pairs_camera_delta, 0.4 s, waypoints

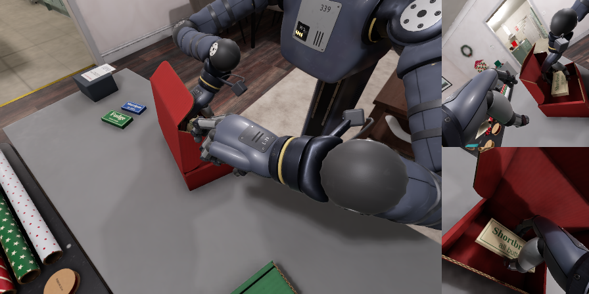R -67 -40 632, 5 66 75, -89 37 -27, 52, tips 15 11 124, 24 78 125, 7 78 125, -10 43 56, -22 41 51. L -1 10 390, -38 33 86, 70 71 4, 75, tips 15 -1 124, 24 -92 126, 6 -91 125, -10 -40 66, -21 -39 60. Base. Camera 526, -5 -66 -75

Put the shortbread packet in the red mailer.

R: position x=-8 y=+36 z=+35 rotation rx=+0.0 ry=-0.3 rz=-0.2 grip=-15 thumb thumb_x=+1 thumb_y=+18 thumb_z=-2 index index_x=-1 index_y=-9 index_z=-1 middle middle_x=+0 middle_y=-10 middle_z=-2 ring ring_x=+0 ring_y=-1 ring_z=+0 little little_x=+0 little_y=+0 little_z=+0 | L: position x=+0 y=-1 z=+0 grip=+1 thumb thumb_x=-1 thumb_y=+1 thumb_z=+0 index index_x=+0 index_y=+1 index_z=+0 middle middle_x=+0 middle_y=+0 middle_z=+0 ring ring_x=+0 ring_y=-1 ring_z=+0 little little_x=+0 little_y=+0 little_z=+0 | base forward=+0 left=+0 turn_left=+0.0
